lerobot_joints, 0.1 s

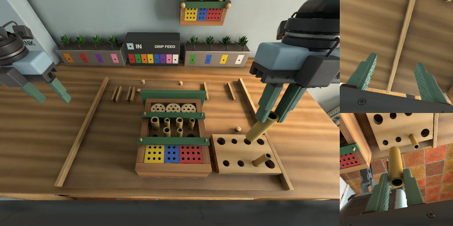R joints 151 46 -99 118 132 -98 73, 351 -192 227, -29 0 -96, -1 -100 1, 23. L joints 145 63 -104 113 104 -93 49, 455 319 165, 0 -1 -100, -1 -100 1, 61. Torso joints 382. Base. Head 0 53. Camera 197 0 436, 60 0 -80, 0 -100 0
{"right_j1.pos": 150.8, "right_j2.pos": 46.1, "right_j3.pos": -99.5, "right_j4.pos": 118.2, "right_j5.pos": 132.0, "right_j6.pos": -97.8, "right_j7.pos": 72.9, "right_grip.pos": 21, "left_j1.pos": 144.8, "left_j2.pos": 62.5, "left_j3.pos": -104.0, "left_j4.pos": 113.0, "left_j5.pos": 104.4, "left_j6.pos": -93.4, "left_j7.pos": 48.8, "left_grip.pos": 55, "t1.pos": 381.8, "forward.pos": 0.0, "left.pos": 0.0, "turn_left.pos": 0.0, "pan.pos": 0.0, "tilt.pos": 53.0}

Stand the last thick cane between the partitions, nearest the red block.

{"right_j1.pos": 149.3, "right_j2.pos": 36.6, "right_j3.pos": -98.8, "right_j4.pos": 112.4, "right_j5.pos": 132.4, "right_j6.pos": -94.5, "right_j7.pos": 75.4, "right_grip.pos": 0, "left_j1.pos": 144.7, "left_j2.pos": 62.6, "left_j3.pos": -104.1, "left_j4.pos": 113.0, "left_j5.pos": 104.4, "left_j6.pos": -93.3, "left_j7.pos": 48.8, "left_grip.pos": 55, "t1.pos": 382.4, "forward.pos": -0.2, "left.pos": -0.1, "turn_left.pos": 0.0, "pan.pos": -0.1, "tilt.pos": 52.9}
